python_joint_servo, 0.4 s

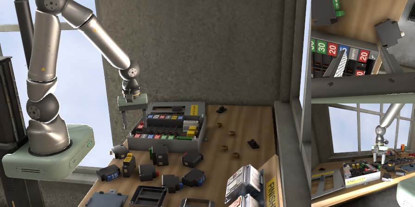R joints 4 10 34 137 -10 35 -71, 333 150 121, 1 0 -100, -95 -32 -1, 64. Torso joints 549. Camera 779 -1079 703, -26 90 -36, 97 25 -7
arm.servo_j([0.077, 0.172, 0.588, 2.395, -0.178, 0.603, -1.244])
arm.gripper.move(0.064)
torso.move(0.549)

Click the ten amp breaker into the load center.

arm.servo_j([0.105, 0.137, 0.412, 2.445, -0.105, 0.573, -0.714])
